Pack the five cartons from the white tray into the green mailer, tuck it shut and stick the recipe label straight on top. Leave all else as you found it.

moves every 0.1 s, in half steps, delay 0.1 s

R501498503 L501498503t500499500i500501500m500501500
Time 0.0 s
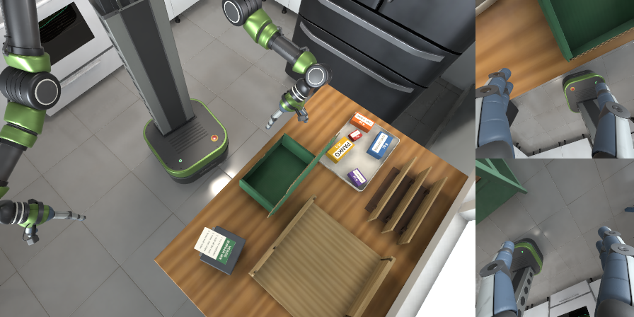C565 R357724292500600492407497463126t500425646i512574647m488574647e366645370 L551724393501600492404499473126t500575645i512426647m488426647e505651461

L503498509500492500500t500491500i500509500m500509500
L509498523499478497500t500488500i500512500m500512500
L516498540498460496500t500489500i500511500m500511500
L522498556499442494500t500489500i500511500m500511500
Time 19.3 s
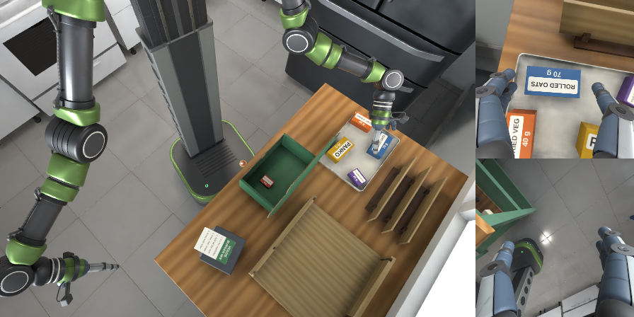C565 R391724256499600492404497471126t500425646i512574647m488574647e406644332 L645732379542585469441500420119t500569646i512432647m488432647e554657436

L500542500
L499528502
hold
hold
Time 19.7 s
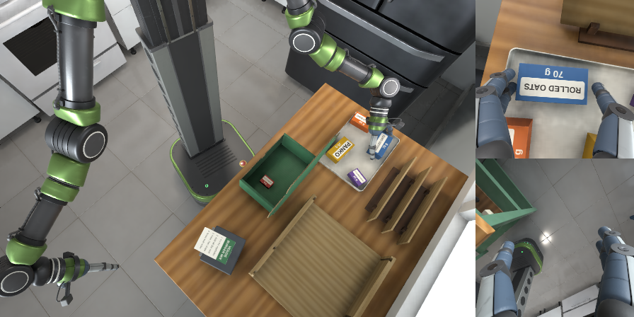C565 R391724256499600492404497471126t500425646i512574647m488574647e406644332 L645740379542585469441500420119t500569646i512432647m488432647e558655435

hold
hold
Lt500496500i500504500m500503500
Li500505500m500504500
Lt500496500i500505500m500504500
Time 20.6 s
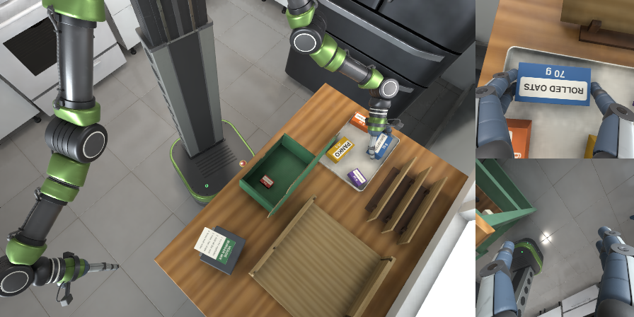C565 R391724256499600492404497471126t500425646i512574647m488574647e406644332 L645740379542585469441500420106t500562646i512440647m488438647e558655435

Lt500501500i500501500m500504500
Lm500504500
Lt500497500i500503500m500501500
Lt500491501i500506501m500502501
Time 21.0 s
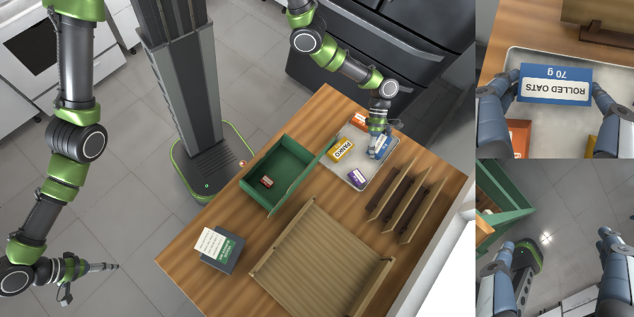C565 R391724256499600492404497471126t500425646i512574647m488574647e406644332 L645740379542585469441500420104t500563646i512441646m488442647e558655435

Lt500489501i500507501m500503501
L499494502t500491501m500505501
L501472503i500509501m500507501
L498442503
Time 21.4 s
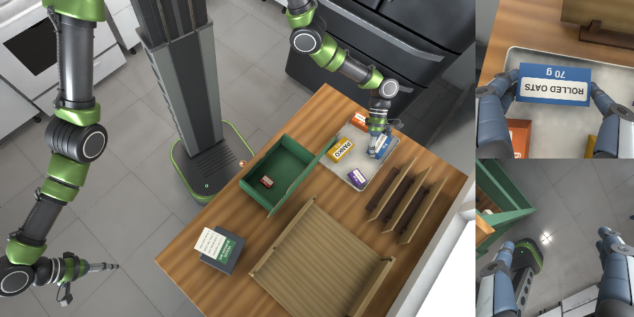C565 R391724256499600492404497471126t500425646i512574647m488574647e406644332 L645740379542585469441500420100t500559646i512442646m488441647e558655435

L487406505
L466384511499498502500
L432392519499498504500
L399414528
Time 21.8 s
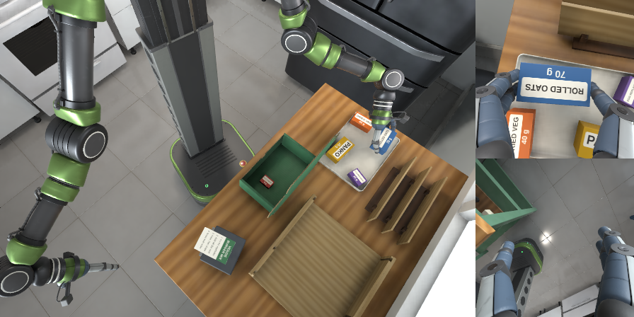C565 R392724256499600492404497471126t500425646i512574647m488574647e406644332 L643727379542585469441500419099t500559646i512443647m488442647e552658437

L371444536498500506500
L359468539498500506500
L352482539499500509500
L350488538500502510500
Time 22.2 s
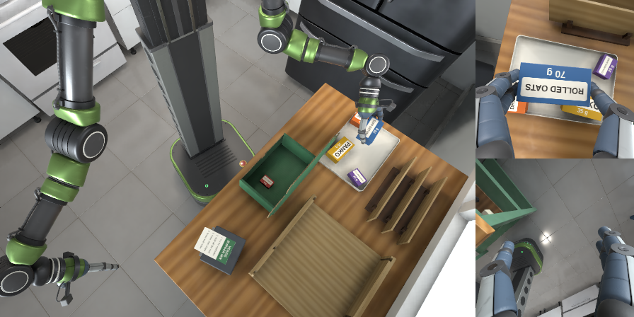C565 R391724256499600492404497471126t500425646i512574647m488574647e406644332 L621718385539586469441497419099t500559646i512443647m488442647e528664445

R501498503 L349488532502504511500
L349486525505508511500
L351482512510514514500
L351476498515522517500
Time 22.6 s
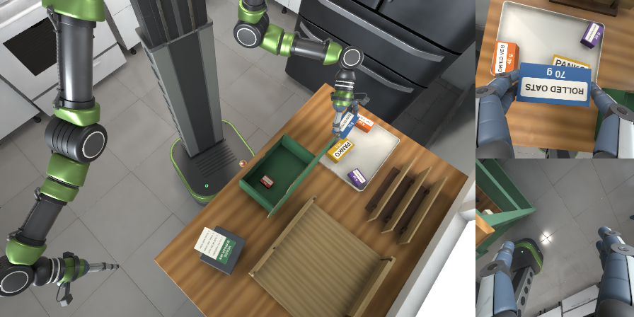C565 R391724256499600492404497471126t500425646i512574647m488574647e406644332 L601716389534589469440496420099t500559646i512443647m488442647e514664449

L358470473522530520500
L368468448525534520500
L381474423520530514500
L389486404511520505500
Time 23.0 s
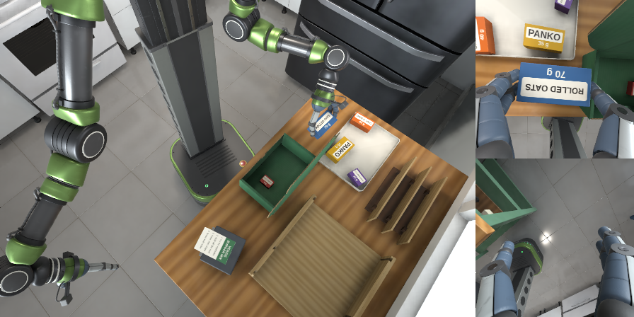C565 R391724256499600492404497471126t500425646i512574647m488574647e407644332 L579712384522594475429498430099t500559646i512443647m488442647e505663455

L398500391499506494500
L404510381487496487500
L409518377479488481500
L417524377475484476500
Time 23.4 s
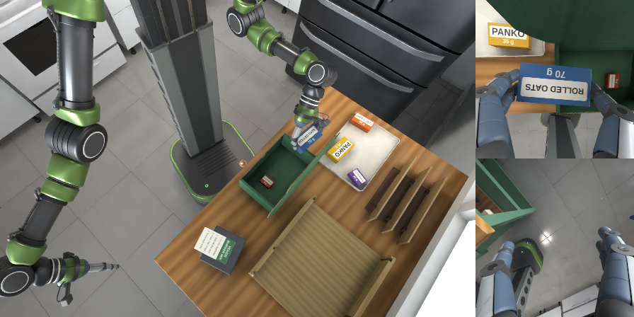C565 R391724256499600492404497471126t500425646i512574647m488574647e407644332 L563712368524594476426501432099t500559646i512443647m488442647e509663460

L429524391474482477500
L443520410476484479500
L463512441480490486500
hold
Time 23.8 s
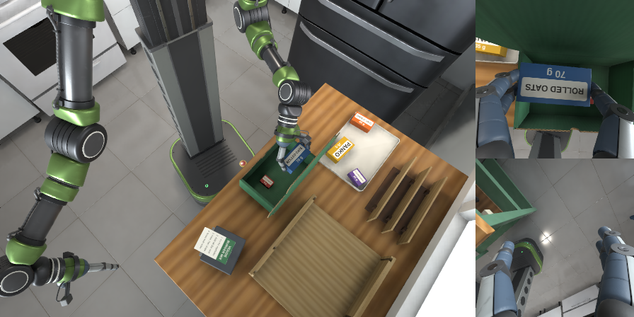C565 R391724256499600492404497471126t500425646i512574647m488574647e407644332 L553716352537587468433501426099t500559646i512443647m488442647e513663463

hold
hold
L500500500
hold
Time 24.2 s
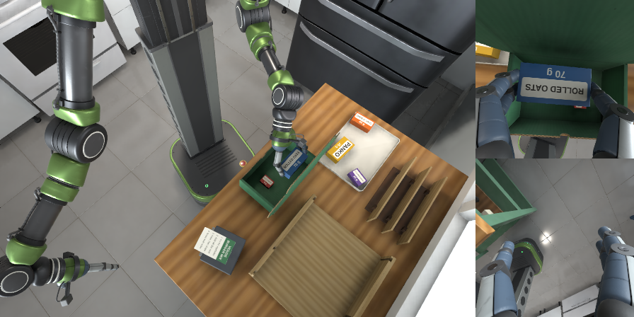C565 R391724256499600492404497471126t500425646i512574647m488574647e407644332 L551716349539585465434500425099t500559646i512443647m488442647e515663464

L502504501
L508524496
L514548490
L518574488
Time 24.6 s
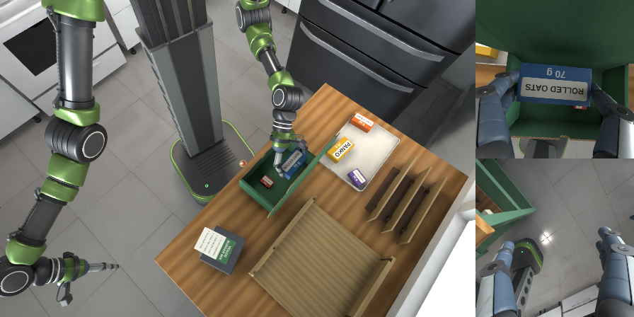C565 R391724256499600492404497471126t500425646i512574647m488574647e407644332 L552718348539585465434500425099t500559646i512443647m488442647e515663463

L519590486500498500500
L515594493
L508592498
L503574502
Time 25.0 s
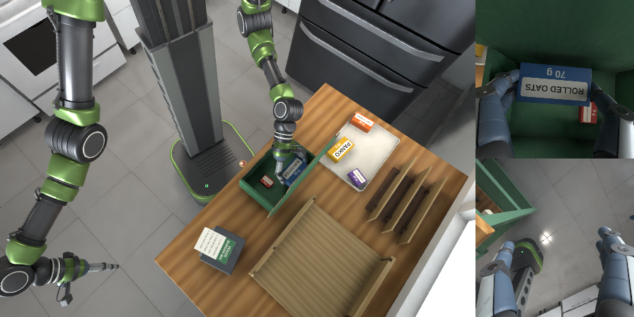C565 R391724256499600492404497471126t500425646i512574647m488574647e407644332 L554731346539585466434500425099t500559646i512443647m488442647e516663458

L501556503
L501534503
hold
hold
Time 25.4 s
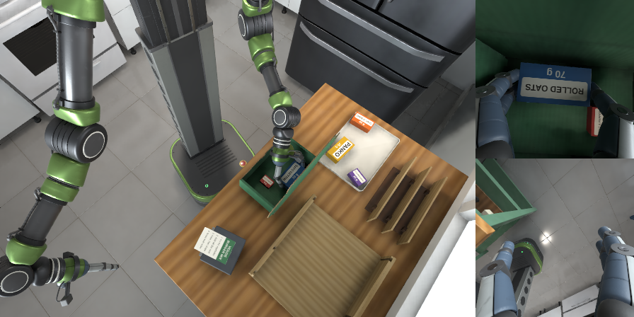C565 R391724256499600492404497471126t500425646i512574647m488574647e407644332 L554740346539585466434500424099t500559646i512443647m488442647e517664456

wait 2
L501498503t500494501i500506501m500504500
L501496503t500498500i500502500m500501500
L501494503t500501500i500499500m500499500
L501490503t500502500i500498500m500498500
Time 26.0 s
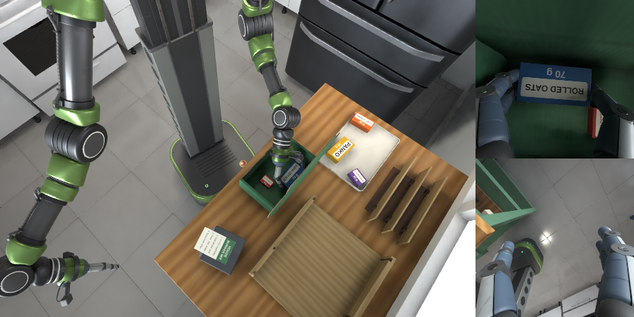C565 R391724256499600492404497471126t500425646i512574647m488574647e407644332 L554741346539585466434500424099t500559646i512442647m488442647e517664455

L497472505t500503500i500497500m500497500
L495448507t500504500i500496500m500496500
L492414509t500506500i500494500m500494500
L491388516502498501500m500496500
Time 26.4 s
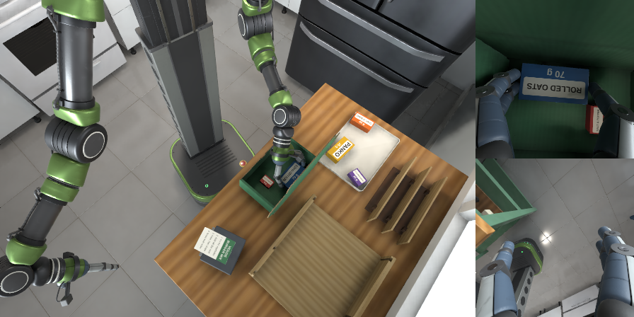C565 R391724256499600492404497471126t500425646i512574647m488574647e407644332 L554737346539585466434500425106t500562645i512439647m488439647e517664457

L502378536508490506500
L515386559515480510500m500499499
L535412587525468517500
L552438608530456523500
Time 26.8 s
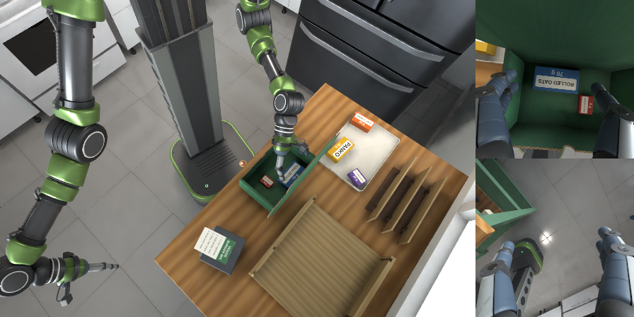C565 R391724256499600492404497471126t500425646i512574647m488574647e407644332 L554721350538587469437501422115t500567645i512434647m488435647e515663462

L563460621534448525500m500499500
L572472625532442527500
L581482623527438524500
L590490620520434521500
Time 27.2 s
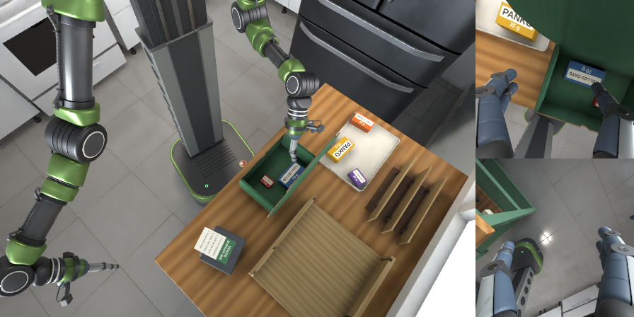C565 R391724256499600492404497471126t500425646i512574647m488574647e407644332 L562712367532595492457507410116t500567645i512434647m488434646e511662463

L599498614511430515500
L606506607503426509500
L616512596497422505500
L624518585492420502500
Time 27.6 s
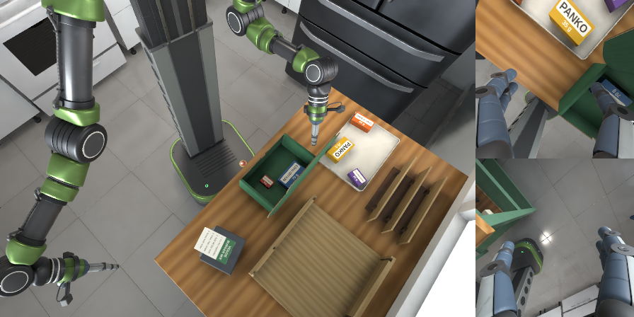C565 R391724256499600492404497471126t500425646i512574647m488574647e407644332 L576711384521597509490512401116t500567645i512434647m488434647e508662460

L633520572489420502500
L639522559486420503500
L646522545486422503500
L649524537485424504500
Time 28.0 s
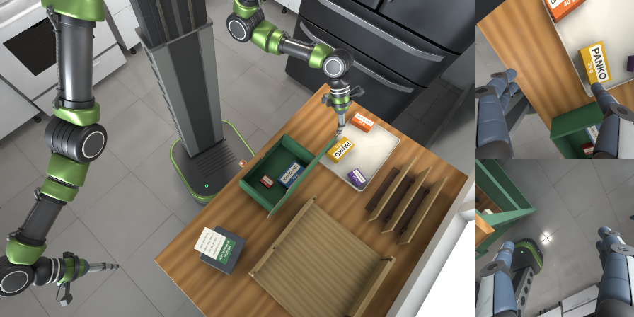C565 R391724256499600492404497471126t500425646i512574647m488574647e407644332 L595714396514598512531507405116t500567645i512434647m488434647e510663454

L651524528484426506500
L648524521484428506500
L628520515487438505500
L604514511489450505500
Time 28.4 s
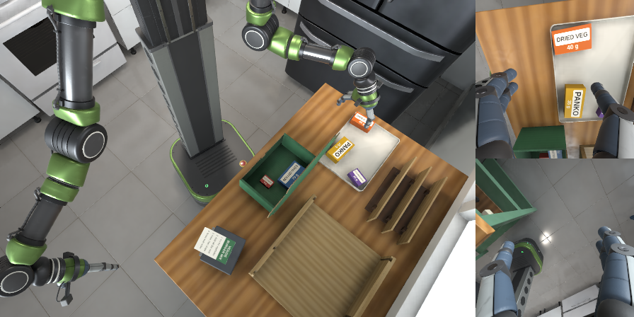C565 R391724256499600492404497471126t500425646i512574647m488574647e407644332 L617718400506599508565502424116t500567645i512434647m488434647e523664446

L568508508493468503500
hold
hold
L503500502498498499500
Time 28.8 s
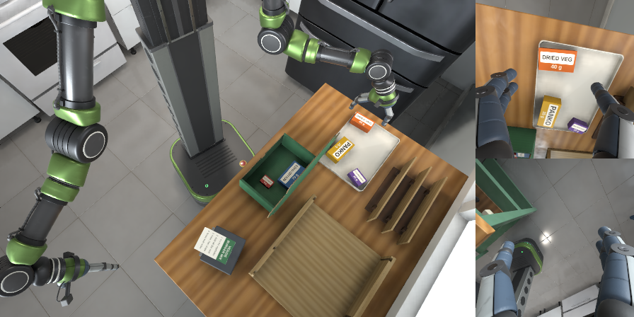C565 R392724256499600492404497471126t500425646i512574647m488574647e407644332 L630720401502600505580501440116t500567645i512434647m488434647e534663442

hold
hold
L496502488499514497500t500496500i500504500m500504500
L491502474500530493500t500488500i500512500m500512500
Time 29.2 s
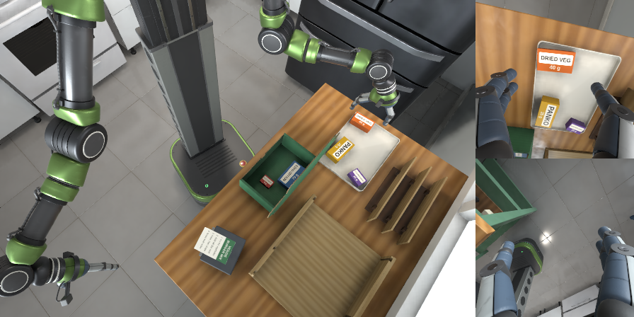C565 R391724256499600492404497471126t500425646i512574647m488574647e406644332 L630720401503600504581500441116t500567645i512434647m488434647e534663442

L484502455498550489500t500488500i500512500m500512500
L481502443499566484500t500488500i500512500m500512500
L479502435499574484500t500488500i500512500m500512500
L478502429498580482500t500488500i500512500m500512500
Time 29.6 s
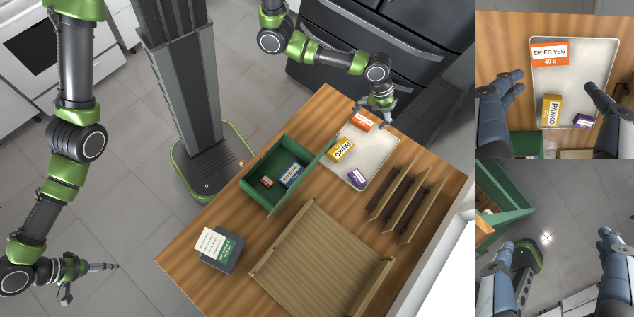C565 R391724256499600492404497471126t500425646i512574647m488574647e407644332 L629720396508600503567497426092t500555646i512446647m488446647e533663442

L478502429498580482500t500488500i500512500m500512500
L478502429498582482500t500498500i500501500m500501500
L478502429497582483500t500496500i500503500m500503500
L480502430497582483500t500497500i500503500m500503500
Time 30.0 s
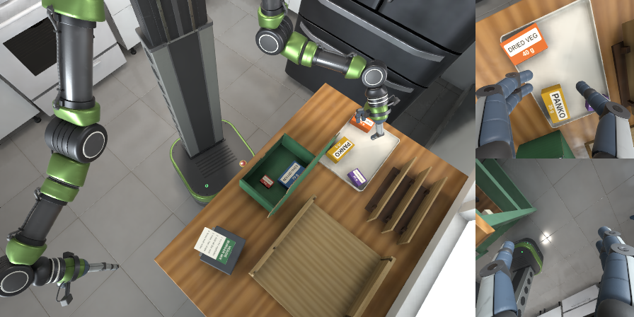C565 R391724256499600492404497471126t500425646i512574647m488574647e406644332 L625721385518598497530492405067t500542646i512459647m488458647e533663441

L481502429497582483500t500495500i500505500m500505500
L478502429498582482500t500496500i500505500m500505500
L478502429498582482500i500502500m500502500
L478502429497582483500t500494499i500504500m500504500
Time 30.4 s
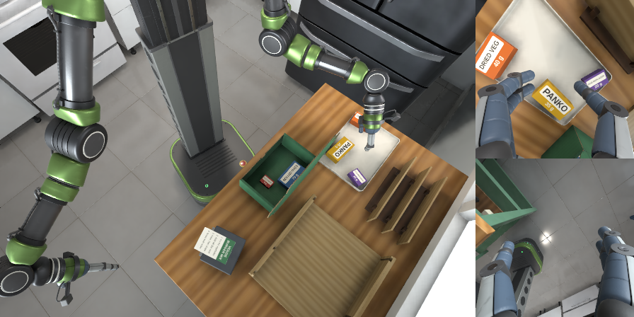C565 R391724256499600492404497471126t500425646i512574647m488574647e407644332 L622721373523596488486491401060t500539646i512462647m488461647e536662439

L480502430497582483500t500498500i500501500m500501500
L481502429497582483500t500501500i500501500m500502500
L480502430497582483500t500502500
L480502433499578484500
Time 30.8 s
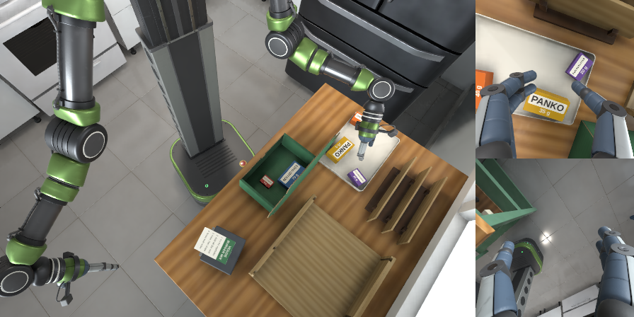C565 R391724256499600492404497471126t500425646i512574647m488574647e407644332 L619722362525594476445493417055t500536645i512464647m488463647e541661434

L482500442497568486500
L487500452498556489500
L492500470500536493500
hold
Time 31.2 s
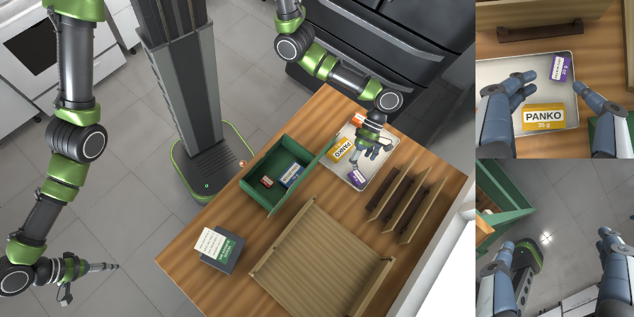C565 R391724256499600492404497471126t500425646i512574647m488574647e407644332 L616722352521592467418498443056t500537645i512464647m488464647e548658429

L498498496
hold
hold
L508518496
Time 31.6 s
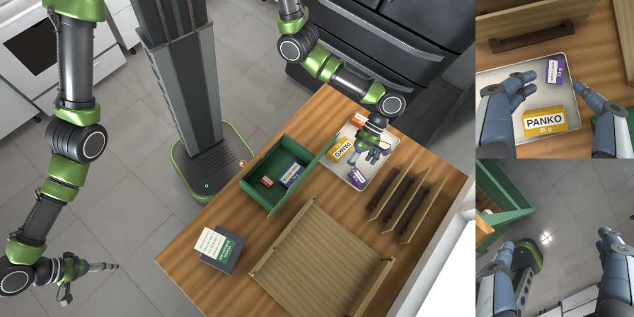C565 R391724256499600492404497471126t500425646i512574647m488574647e407645332 L615722350520592465413500450056t500537645i512464647m488464647e550657427

L515540486
L519562479
L520572478
L516570484
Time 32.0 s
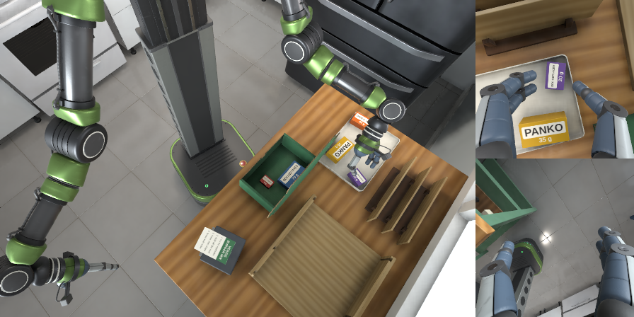C565 R391724256499600492404497471126t500425646i512574647m488574647e406644332 L617728347520592465413500450056t500537645i512464647m488464647e553655424

L510560492
L507546500
L505534506
L507526507
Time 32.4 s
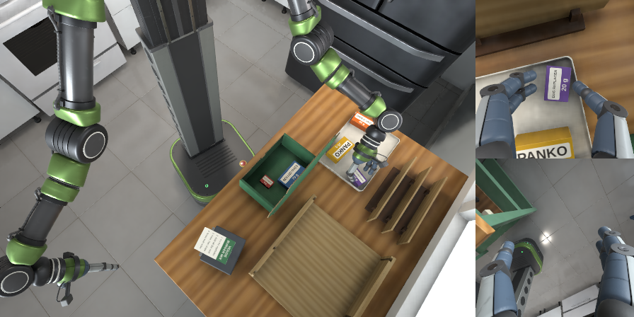C565 R391724256499600492404497471126t500425646i512574647m488574647e407645332 L619737345520592466413500450056t500537645i512464647m488464647e559651420

L509520508
hold
hold
hold
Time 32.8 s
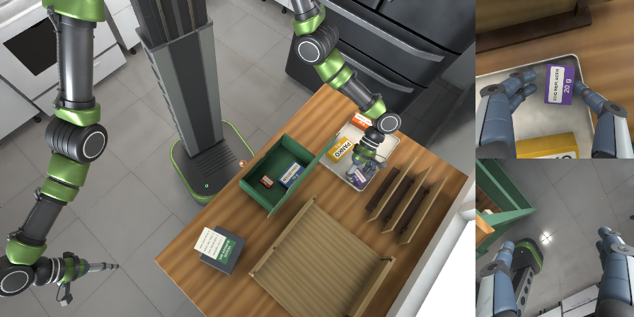C565 R391724256499600492404497471126t500425646i512574647m488574647e406645332 L620741346520592465413500450056t500537645i512464647m488464647e562649418

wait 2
Lt500495500i500505500m500505500
hold
Li500505500m500505500
Lt500495500i500505500m500505500
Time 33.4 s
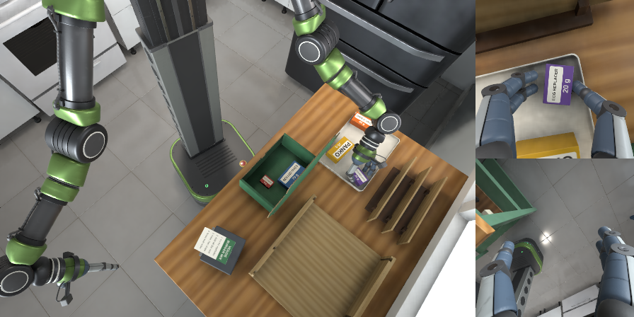C565 R391724256499600492404497471126t500425646i512574647m488574647e406645332 L621741346520592465413500450050t500534645i512467647m488467647e562649418

Lt500495500i500505500m500505500
Lt500495500i500505500m500505500
Lt500495500i500505500m500505500
Lt500499500i500501500m500501500
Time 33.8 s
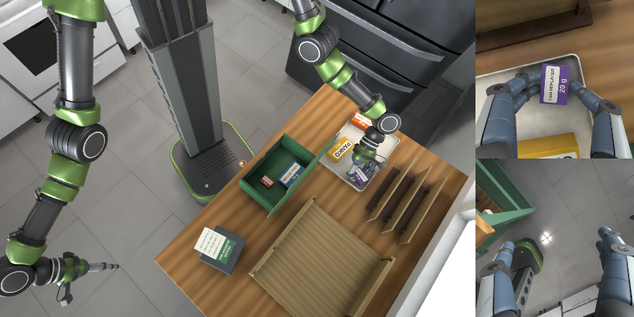C565 R391724256499600492404497471126t500425646i512574647m488574647e407645332 L621741346520592465413500450040t500529645i512472647m488472647e562649418

Lt500496499i500503499m500503499
Lt500493498i500505498m500505498
L501484503t500492498i500506498m500506498
L501460503t500492498i500506499m500506499
L499426509
L494396520497500501500
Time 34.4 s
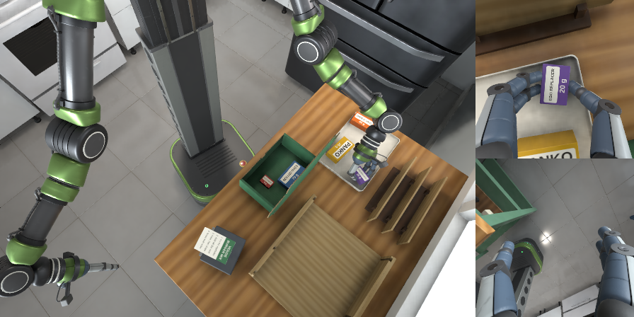C565 R391724256499600492404497471126t500425646i512574647m488574647e407645332 L621738346520592465413500450037t500528645i512473646m488473646e561650419

L485386543496498499500
L474394574493496500500
L462416602493492500500
L454440624490490500500
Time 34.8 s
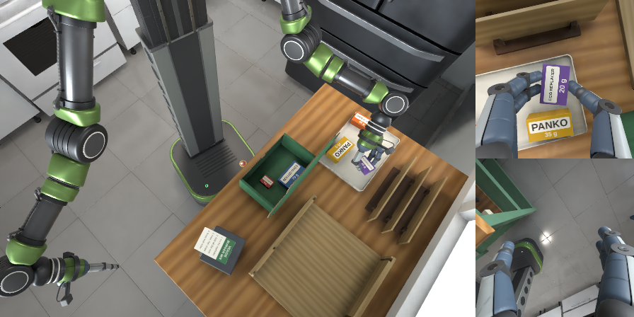C565 R391724256499600492404497471126t500425646i512574647m488574647e406645332 L618722352521591464414499449037t500527645i512473647m488473647e552656427

L447460634490490500500
L442472637489490502500
L432476631
L417478620496496502500
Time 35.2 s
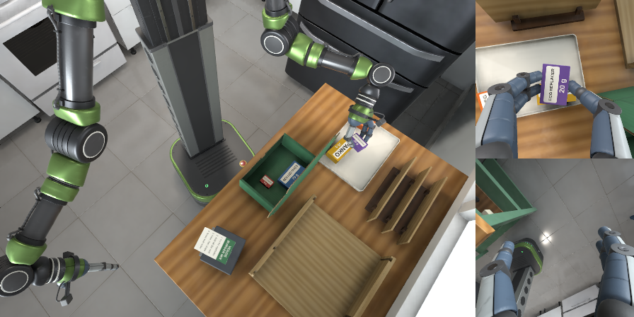C565 R391724256499600492404497471126t500425646i512574647m488574647e406644332 L611715372522589460417496445037t500527645i512473647m488473647e537662439

L399478591503502502500
L379480553512508503500
L371482508517512504500
L367488472517510504500
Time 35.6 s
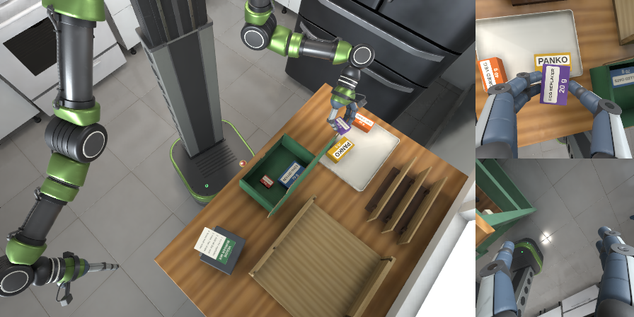C565 R391724256499600492404497471126t500425646i512574647m488574647e406644332 L595712385521590461416496445037t500527645i512473647m488473647e520664447

L370496445515506503500
L374502429511500502500
L377506421507494500500
L379508415503488499500
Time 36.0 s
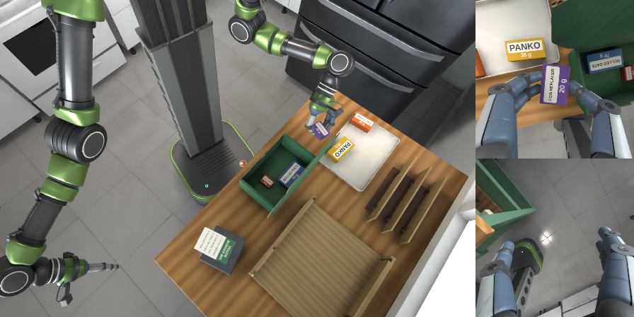C565 R391724256499600492404497471126t500425646i512574647m488574647e407644332 L575711377519593469415500447037t500527645i512473647m488473647e510663453

L381510411500484500500
L382510410497482501500
L384512408496478499500
L385514406496478499500
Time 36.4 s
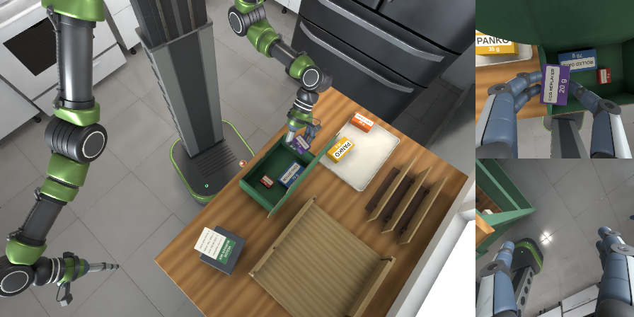C565 R391724256499600492404497471126t500425646i512574647m488574647e407644332 L557713364522593472420501441037t500527645i512473647m488473647e510663460

L386514405494476498500
L387514403494476498500
L397514410492476497500
L411512425494480498500
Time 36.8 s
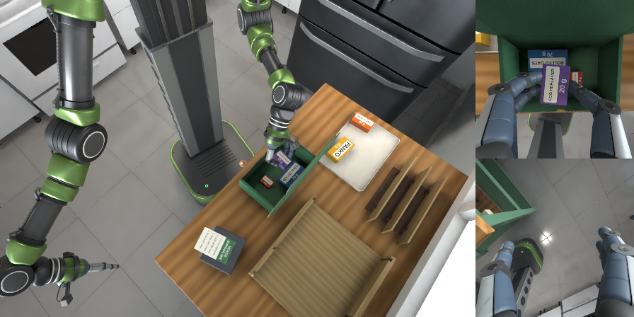C565 R391724256499600492404497471126t500425646i512574647m488574647e407644332 L538715347528592474429502430037t500527645i512473647m488473647e517663459

L435508446494484498500
L461504468
hold
hold
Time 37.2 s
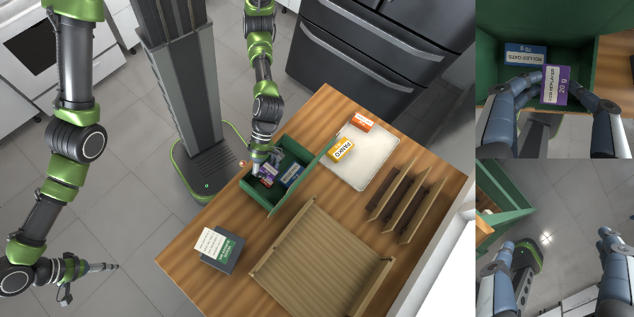C565 R391724256499600492404497471126t500425646i512574647m488574647e407644332 L531717340531592474434501425037t500527645i512473647m488473647e519664455

hold
hold
L502518501
L504540498
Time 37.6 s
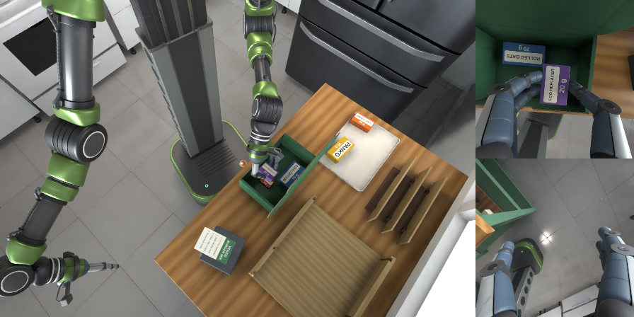C565 R391724256499600492404497471126t500425646i512574647m488574647e407645332 L530717340530592474434500425037t500527645i512473647m488473647e520664455

L507564497
L508578496
L507578497
L504572501
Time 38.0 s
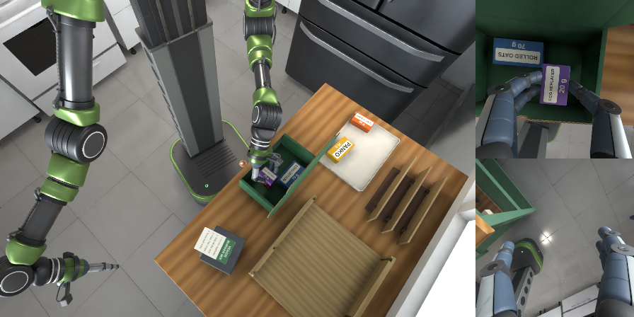C565 R391724256499600492404497471126t500425646i512574647m488574647e407644332 L531726339530592474434500425037t500527645i512473647m488473647e520664453

L502558504
L501544503
L501526503
hold
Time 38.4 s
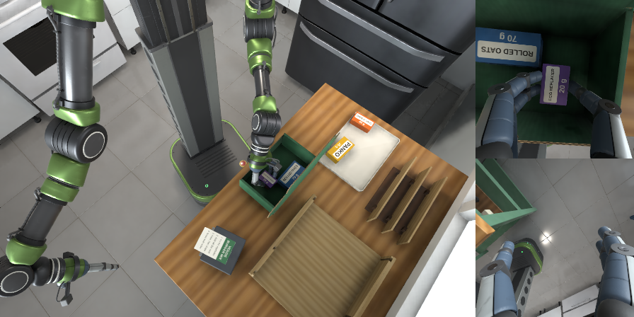C565 R391724256499600492404497471126t500425646i512574647m488574647e407645332 L531735339531592474434500425037t500527645i512473647m488473647e520664451

hold
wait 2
Lt500497499i500503499m500503499
L501496503t500500501i500501500m500501500
L501494503t500502500i500498500m500498500
